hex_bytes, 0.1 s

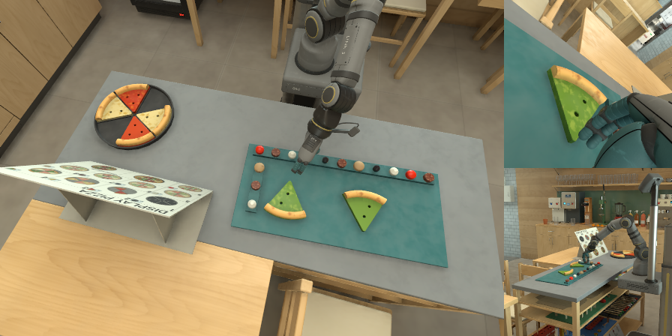R 143 693 328, -2 100 1, -62 0 -79, 34, tips 13 16 104, 17 63 106, 4 63 106. Base. Camera 763, -1 91 42, 100 1 0

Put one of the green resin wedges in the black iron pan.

92E7CB7FB80780974592E800800800800800800800800800800800800
